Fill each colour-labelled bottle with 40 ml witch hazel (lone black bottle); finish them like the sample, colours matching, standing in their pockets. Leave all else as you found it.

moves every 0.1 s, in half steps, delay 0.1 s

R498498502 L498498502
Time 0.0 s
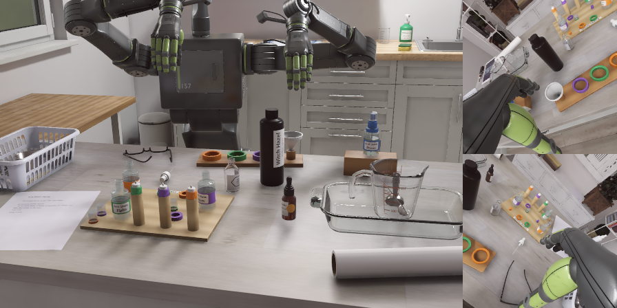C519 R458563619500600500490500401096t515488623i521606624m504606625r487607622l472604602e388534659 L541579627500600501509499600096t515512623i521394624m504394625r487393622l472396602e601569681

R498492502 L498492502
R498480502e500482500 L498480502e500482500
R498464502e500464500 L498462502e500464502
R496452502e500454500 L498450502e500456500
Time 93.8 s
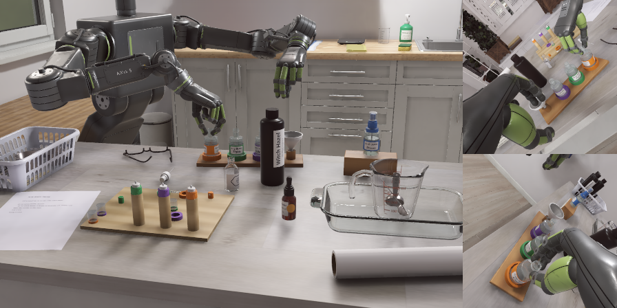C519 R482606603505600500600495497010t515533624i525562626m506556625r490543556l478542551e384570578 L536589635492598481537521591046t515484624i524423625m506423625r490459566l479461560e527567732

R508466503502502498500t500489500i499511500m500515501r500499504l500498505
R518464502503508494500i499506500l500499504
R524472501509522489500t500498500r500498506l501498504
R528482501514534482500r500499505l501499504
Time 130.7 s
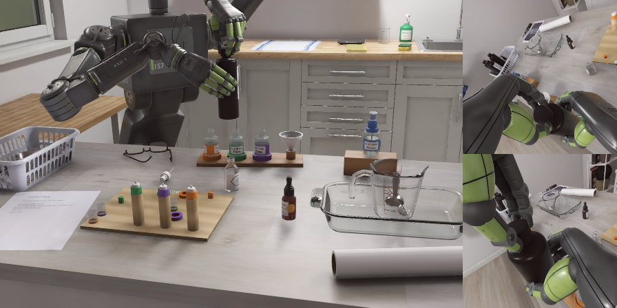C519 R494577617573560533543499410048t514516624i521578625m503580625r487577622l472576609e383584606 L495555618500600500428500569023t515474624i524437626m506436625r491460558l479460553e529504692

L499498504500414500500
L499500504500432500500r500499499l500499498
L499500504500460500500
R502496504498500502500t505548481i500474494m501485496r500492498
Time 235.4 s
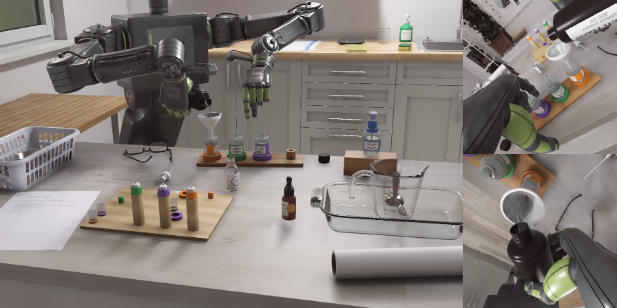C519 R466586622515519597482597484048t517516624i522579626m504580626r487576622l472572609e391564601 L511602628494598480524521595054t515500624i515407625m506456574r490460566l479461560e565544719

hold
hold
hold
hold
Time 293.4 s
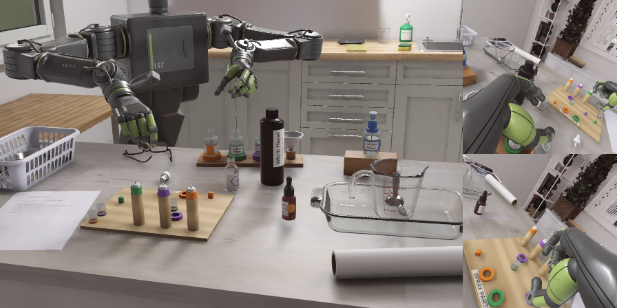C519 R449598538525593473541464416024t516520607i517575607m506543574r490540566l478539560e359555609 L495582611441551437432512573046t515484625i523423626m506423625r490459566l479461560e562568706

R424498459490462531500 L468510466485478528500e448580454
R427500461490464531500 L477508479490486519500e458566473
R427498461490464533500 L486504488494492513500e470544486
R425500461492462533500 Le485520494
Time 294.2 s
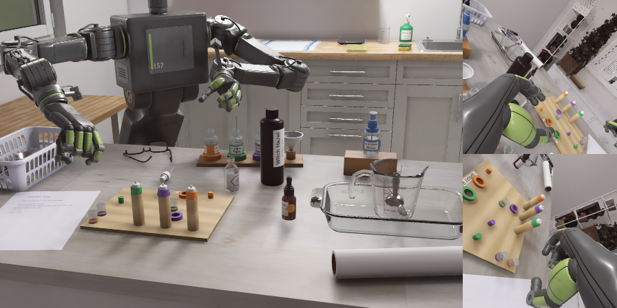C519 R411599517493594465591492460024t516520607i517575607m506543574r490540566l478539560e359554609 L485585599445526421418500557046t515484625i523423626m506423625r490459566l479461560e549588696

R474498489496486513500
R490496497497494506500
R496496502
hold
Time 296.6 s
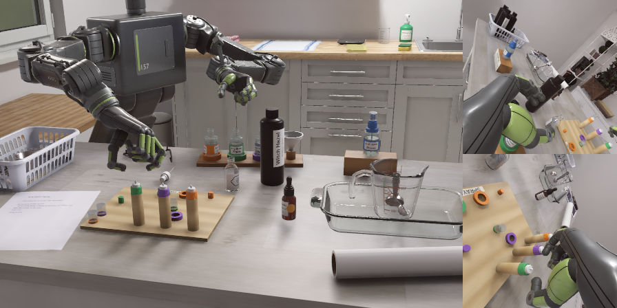C519 R449600508501592460600500503024t516520607i517575607m506543574r490540566l478539560e381554583 L500586615473526408404500528046t515484625i523423626m506423625r490459566l479461560e530588727

B495486533
B497493517
hold
hold
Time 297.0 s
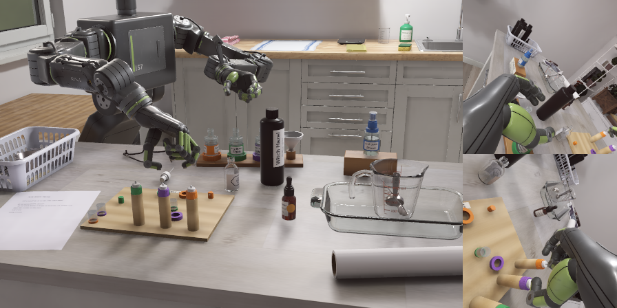C519 R464600509505591460599501513024t516520607i517575607m506543574r490540566l478539560e388554577 L503585621482526405402500518046t515484625i523423626m506423625r490459566l479461560e522588736

hold
hold
L496498500
hold
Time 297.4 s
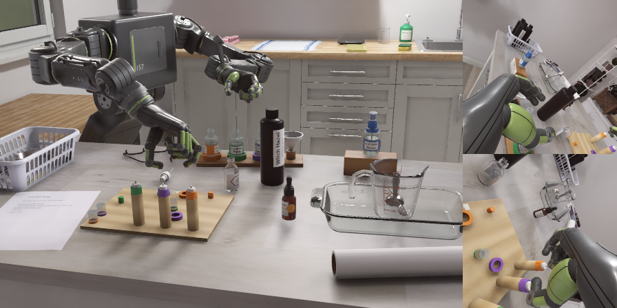C519 R465599509505591460599501513024t516520607i517575607m506543574r490540566l478539560e388554577 L504586621482526405402500518046t515484625i523423626m506423625r490459566l479461560e522588735

hold
hold
R500498504 L500500504t500501500i500499500m500499500
R499508504496502500500 L498506502t500502500i500498500m500498500
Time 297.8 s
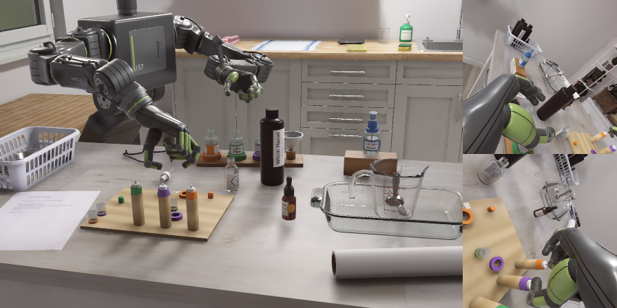C519 R465600509505591460599501513024t516520607i517575607m506543574r490540566l478539560e388554577 L503586621482526405402500518046t515484625i523423626m506423625r490459566l479461560e522588735

R498522502494502499500 L498518502e488526503
R496544502488504497500 L498538502e477548509
R496562502482508498500 L500558502e465562514
R498572502479508496500 L500576500e460568517
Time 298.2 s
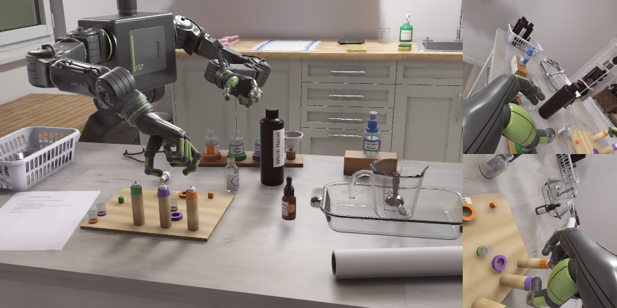C519 R464605508504589455599501511024t516520607i517575607m506543574r490540566l478539560e385557577 L503590621482526405402500518050t515485625i523421626m506421625r490459566l479461560e519594736

R498570502479508496500 L500586502e452570520
R499552504484506498500 L500580502e452562518
R500530504490504499500 L500568502e461546513
R499512504 L498546502e473530507
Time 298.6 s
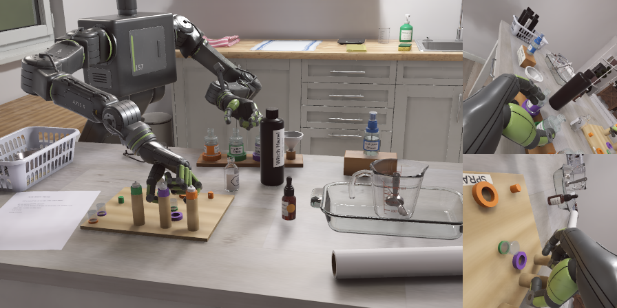C519 R464619508503583444600500505024t516520607i517575607m506543574r490540566l478539560e382561577 L503606620482527405402500519050t515485625i523421626m506421625r490459566l479461560e510608741

L498526502e480520504
L500510502
hold
hold
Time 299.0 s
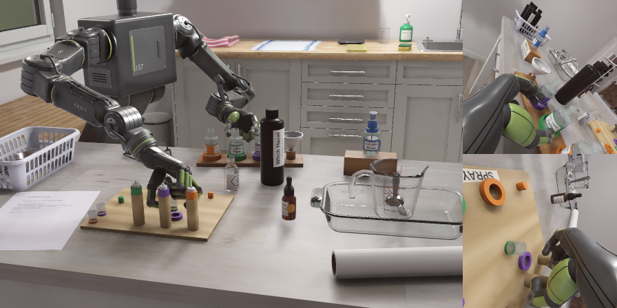C519 R464621508502581441600500504024t516520607i517575607m506543574r490540566l478539560e382561577 L503615620482526405402500519050t515485625i523421626m506421625r490459566l479461560e505613742

hold
R501504506
R503510510500500498500
R503516510
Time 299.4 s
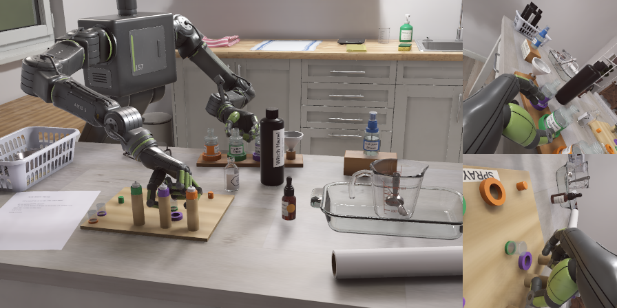C519 R464622508502581441600500504024t516520607i517575607m506543574r490540566l478539560e382561577 L503615620482526405402500518050t515485625i523421626m506421625r490459566l479461560e505613742

R501520508
R501520506
R499514504
R499506504
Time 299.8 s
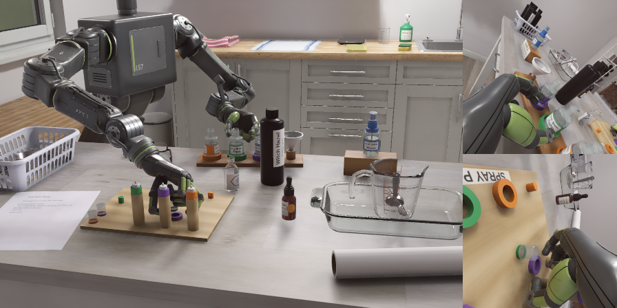C519 R465626509503581441600500504024t516520607i517575607m506543574r490540566l478539560e383563577 L503615620482526405402500518050t515485625i523421626m506421625r490459566l479461560e505613742

hold
hold
hold
Rt501499500
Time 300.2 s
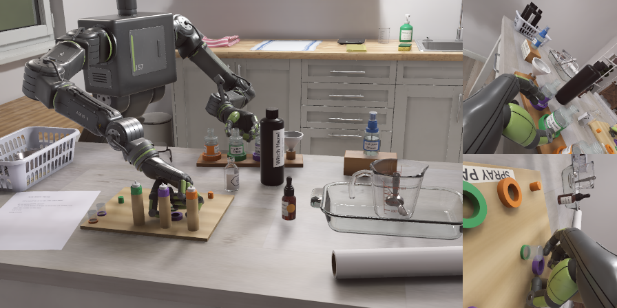C519 R464628509503581441600499504024t516520606i516575607m506543574r490540566l478539560e383564578 L503615620482526405402500518050t515485625i523421626m506421625r490459566l479461560e505613742

hold
hold
hold
hold
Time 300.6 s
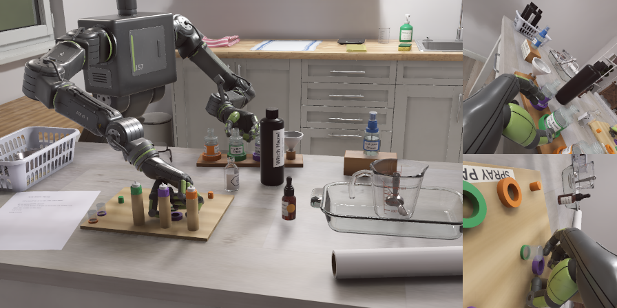C519 R464628509503581441600500504024t516519606i517574607m506543574r490540566l478539560e383564578 L503615620482526405402500518050t515485625i523421626m506421625r490459566l479461560e505613742

hold
hold
hold
hold
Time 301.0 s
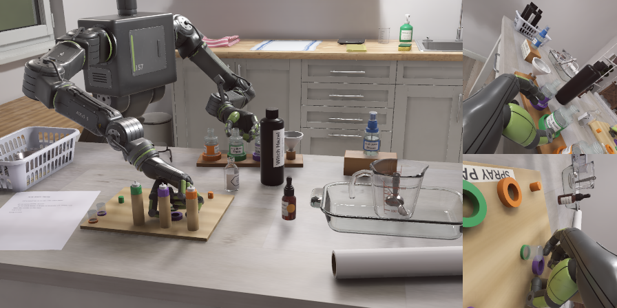C519 R464628509503581441600500504024t516519606i517574607m506543574r490540566l478539560e383564578 L503615620482526405402500518050t515485625i523421626m506421625r490459566l479461560e505613742

hold
hold
Ri499500501
Rt501504500i500495501
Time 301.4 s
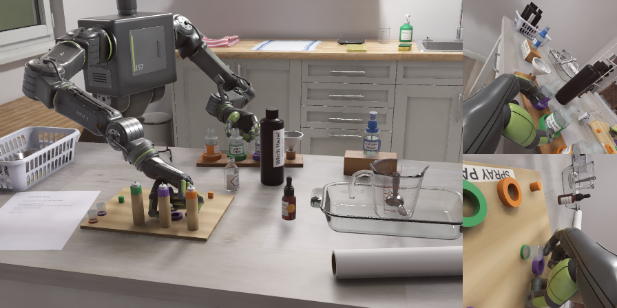C519 R464628509503581441600500504024t516519606i517574607m506543574r490540566l478539560e383564578 L503615620482526405402500518050t515485625i523421626m506421625r490459566l479461560e505613742

hold
R500498502498498500500i501495500
Rt500502500i501494499
Ri501494499
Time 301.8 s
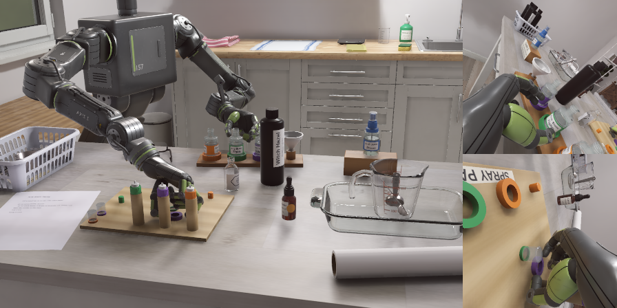C519 R465627509503581441600499505019t517523606i517571608m506543574r490540566l478539560e383564578 L503615620482526405402500518050t515485625i523421626m506421625r490459566l479461560e505613742

R496498502500498500500t500503500i501495500
Ri500495500
Rt500499500i500499500
Rt500501499i501497498m500500499r500500499l501500499
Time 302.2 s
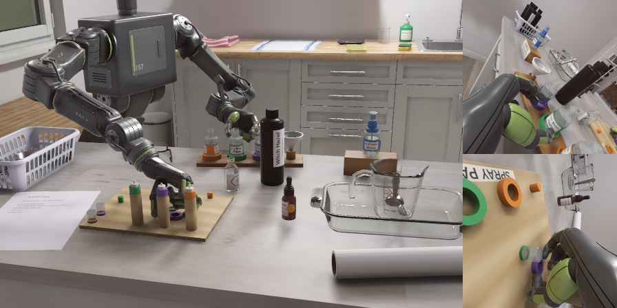C519 R465627509504581441600499506015t517525606i517567608m506543574r490540566l478539560e382564578 L503615620482526405402500518050t515485625i523421626m506421625r490459566l479461560e505613742

R498500502500498502500t500505498i501495497m500500497r500500497l501500497
R498496502t500507498i501494497
R500482504i501493498m500500497r500500497
R501466506t501505499m500500497r500500497l501500497
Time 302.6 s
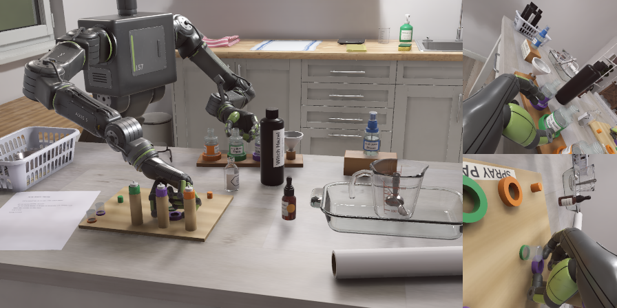C519 R464628509504581441600500507014t517526606i518566607m506544572r490540564l479539557e383564578 L503615620482526405402500518050t515485625i523421626m506421625r490459566l479461560e505613742

R501446512i501494499m500500497
R503436524m500500497r500500497
R505442538m500500497r500501497l500500498
R506454552500496500500t500506498i501495499m500500497l500500498
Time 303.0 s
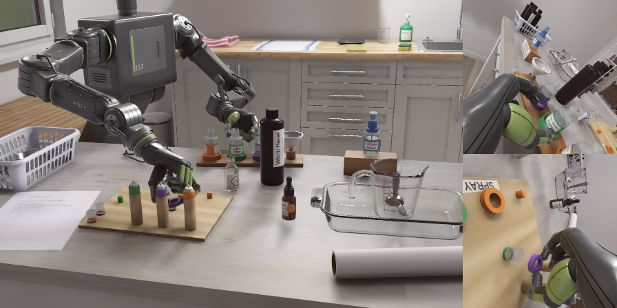C519 R465618511504581441600500507011t518527606i518563607m506544568r490540560l479539555e379560578 L503615620482526405402500518050t515485625i523421626m506421625r490459566l479461560e505613742

R508466562500490500500t499503499i500497500m500500497r500501498
R509474573500486500500m500501498r499501499l500501499e472486503
R513482591500482498500t500502498m500501500r499502500e472488503
R515488605500482500500e474494505
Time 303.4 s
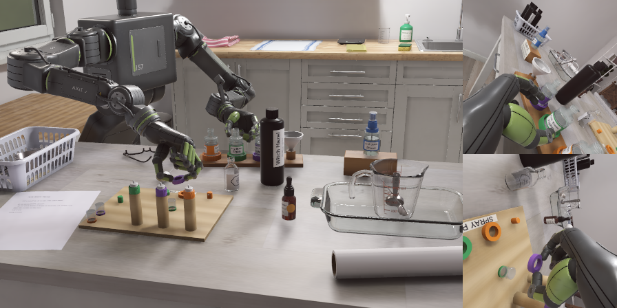C519 R466611522507581442599500512011t517528607i518564608m506544565r490540558l479539553e373557578 L503615620482526405402500518050t515485625i523421626m506421625r490459566l479461560e505613742

R520492610500482500500e484498504
R527492607500484500500t500503498i501496498
R539494604502486500500t500502499i501496499l500501500
R548494599502486500500
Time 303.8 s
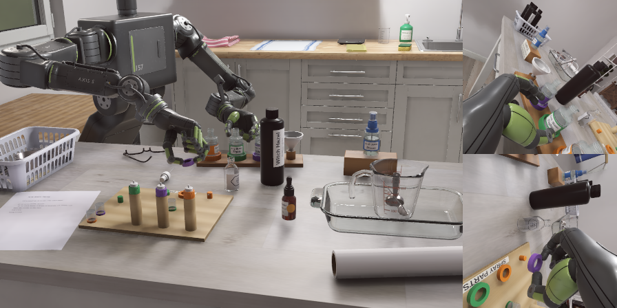C519 R472609547516580443596500526011t518528607i518564608m506545565r490542558l479540552e369556579 L503615620482526405402500518050t515485625i523421626m506421625r490459566l479461560e506613742

R553492588500486500500t499502498l500500501
R556488582500484500500i500497499
R560488577502482500500e557494491
R566488577502482500500e566490496
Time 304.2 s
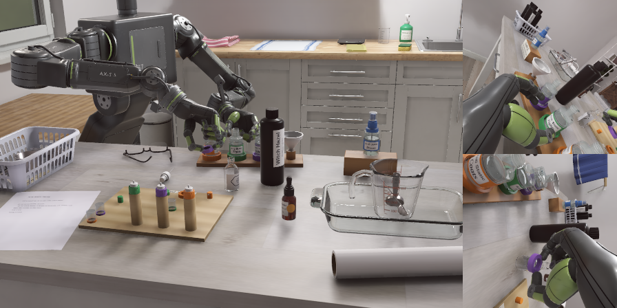C519 R484608566522581445593500537011t518528607i518564608m506545565r490542558l478541553e378556578 L503615620482526405402500518050t515485625i523421626m506421625r490459566l479461560e506613742

R571486574500482500500
R577486573500480500500
R581484571500482498500
R581482567500482498500
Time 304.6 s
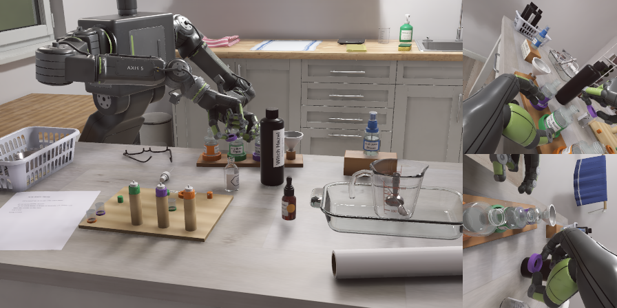C519 R500606582529581449587500550011t518528607i518564608m506545565r490542558l478541553e393555577 L503615620482526405402500518050t515485625i523421626m506421625r490459566l479461560e505613742

R576484559500484500500e579492517
R564486549500488498500e573488519
R545490535500492498500e546492515
R525494521500494500500
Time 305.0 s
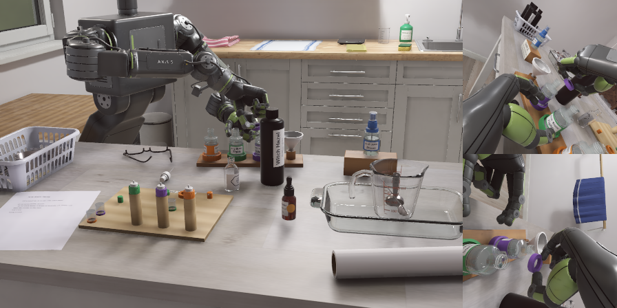C519 R517603594535581453581499559011t518528607i518564608m506545565r490542558l478541553e411553580 L503615620482526405402500518050t515485625i523421626m506421625r490459566l479461560e505612742

R509496509 L498498502
hold
R498498502500500498500
hold
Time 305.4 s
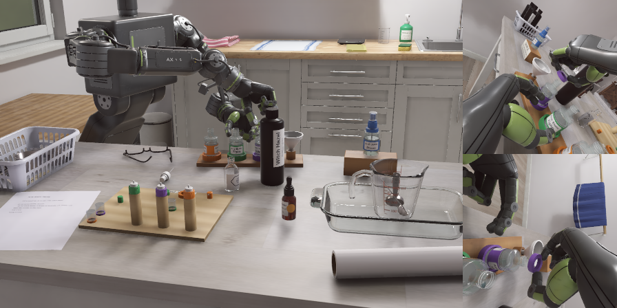C519 R521602597536581454579499561011t518528607i518564608m506545565r490542558l478541553e414553582 L503615620482526405402500518050t515485625i523421626m506421625r490459566l479461560e506613742

hold
hold
hold
R496498500
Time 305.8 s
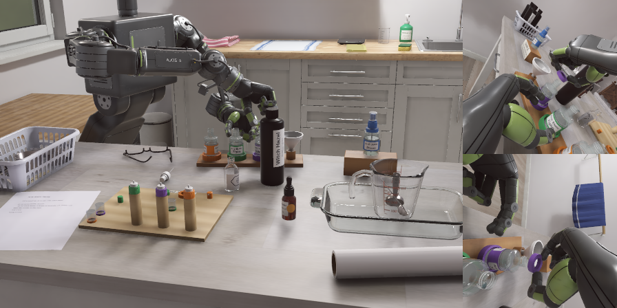C519 R521602597537581454579499561011t518528607i518564608m506545565r490542558l478541553e414553582 L503615620482526405402500518050t515485625i523421626m506421625r490459566l479461560e506613742

R496498499
hold
hold
hold
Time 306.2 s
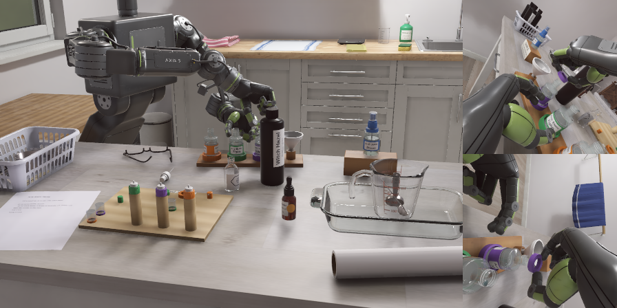C519 R521602597537581454579499561011t518528607i518564608m506545565r490542558l478541553e414553582 L503615620482526405402500518050t515485625i523421626m506421625r490459566l479461560e506613742

R500498502498500502500
R502496502495500507500
R504494501491500511500
R506494503490500515500
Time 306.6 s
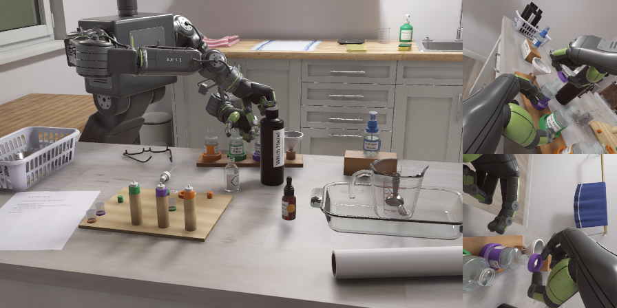C519 R521602596535581453579502561011t518528607i518564608m506545565r490542558l478541553e415552582 L503615620482526405402500518050t515485625i523421626m506421625r490459566l479461560e506613742

R506492503488500516500
R506492503488500516500
R504494501492500513500 L498498502
R502496502495500509500
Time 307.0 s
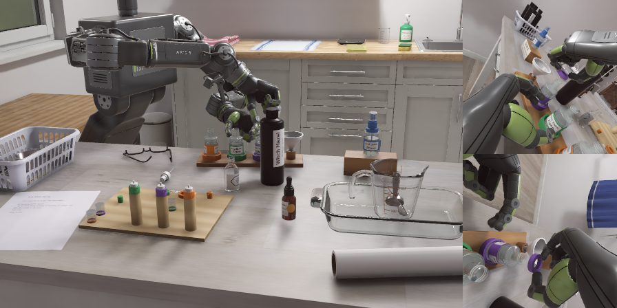C519 R522601596526580446578516560011t518528607i518564608m506545565r490542558l478541553e421548585 L503615620482526405402500518050t515485625i523421626m506421625r490459566l479461560e506613742

hold
hold
hold
R494500503
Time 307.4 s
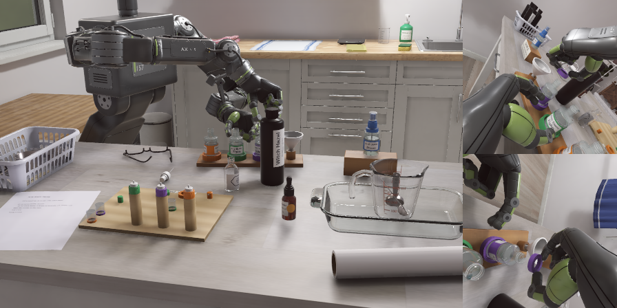C519 R522601596522580444577520560011t518528607i518564608m506545565r490542558l478541553e423547586 L503615620482526405402500518050t515485625i523421626m506421625r490459566l479461560e505613742

R491502505
R489504507
R491504507
R491504505
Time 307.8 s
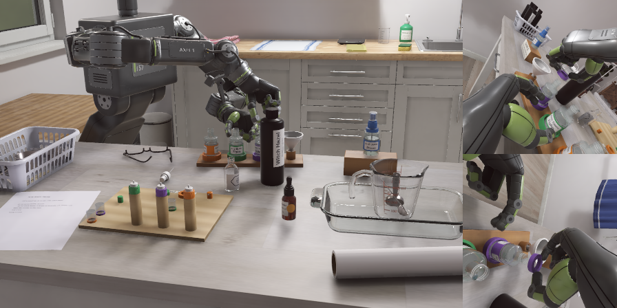C519 R521602597523580445577520560011t518528607i518564608m506545565r490542558l478541553e422548586 L503615620482526405402500518050t515485625i523421626m506421625r490459566l479461560e505613742

R491504507
R493504507
hold
R498502502
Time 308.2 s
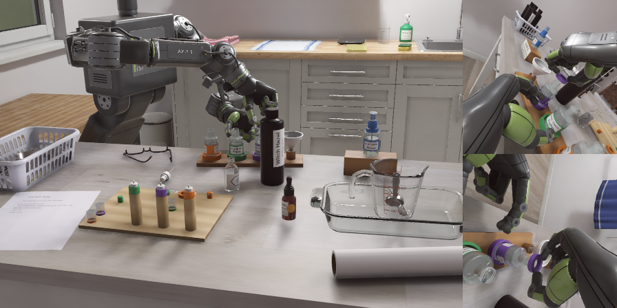C519 R520603598523580444577520560011t518528607i518564608m506545565r490542558l478541553e421548585 L503615620482526405402500518050t515485625i523421626m506421625r490459566l479461560e506613742

R498504500
R498506500
R498506502
R498508502
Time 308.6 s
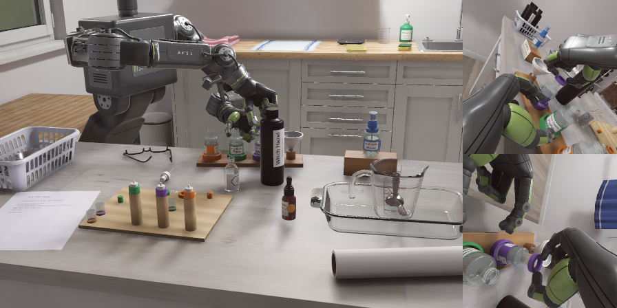C519 R520604598523580444577520560011t518528607i518564608m506545565r490542558l478541553e421549585 L503615620482526405402500518050t515485625i523421626m506421625r490459566l479461560e506613742

R498510502
R498510502
R498508502
R498508502
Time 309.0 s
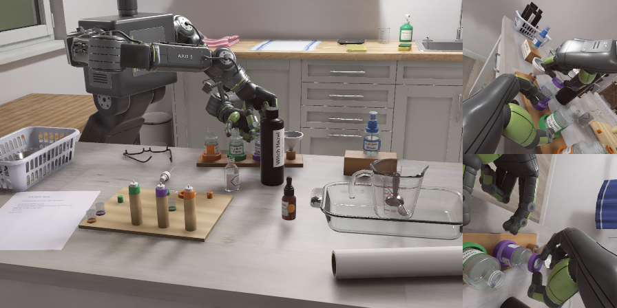C519 R519607598523580444577520560011t518528607i518564608m506545565r490542558l478541553e421550585 L503615620482526405402500518050t515485625i523421626m506421625r490459566l479461560e506613742

R498510502
R498508502
hold
hold
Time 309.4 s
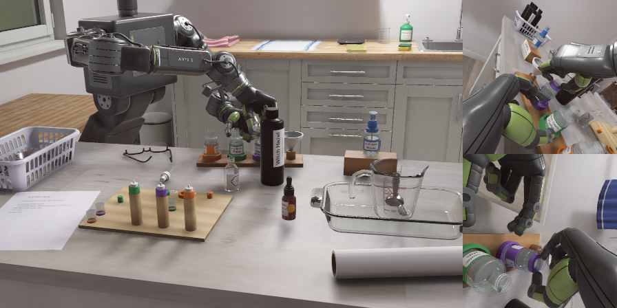C519 R519609598522580444577520560011t518528607i518564608m506545565r490542558l478541553e422552585 L503615620482526405402500518050t515485625i523421626m506421625r490459566l479461560e506613742

hold
R500496498t499501499i500498499
R500496496t500501500i500499500
R500496496t500498500i500502500
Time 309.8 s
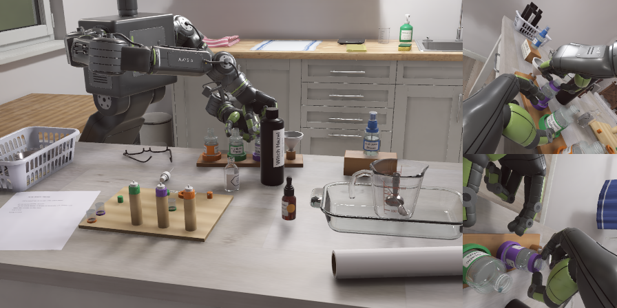C519 R519609598523580444577520560011t517528607i518564608m506545565r490542558l478541553e422552585 L503615620482526405402500518050t515485625i523421626m506421625r490459566l479461560e506613742

R498494498500498500500t500496500i500504500
R498484500t499491501i499510500m500500502r500499501l500500501
R498470502t499493501m500499505r500499504l501499504
R496452500t499496499m500499507r500499504e496472500
